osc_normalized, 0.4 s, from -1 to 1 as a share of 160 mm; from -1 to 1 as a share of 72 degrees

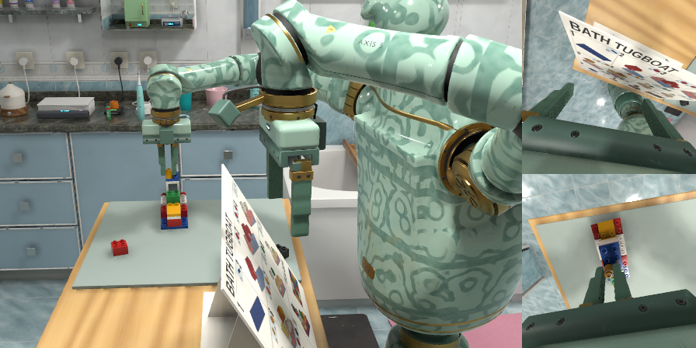R 509 -396 125, 0 0 -100, -100 8 -1, 14. L 404 295 314, -1 0 -100, 0 -100 0, 110. Base. Camera 590 967 619, -21 -91 -35, -98 22 0

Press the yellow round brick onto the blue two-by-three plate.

[-0.007, -0.001, 0.027, -0.002, -0.001, -0.001, 0.54, 0.000, 0.000, 0.000, 0.000, 0.000, 0.000, -1.00, 0.000, 0.000, 0.000]
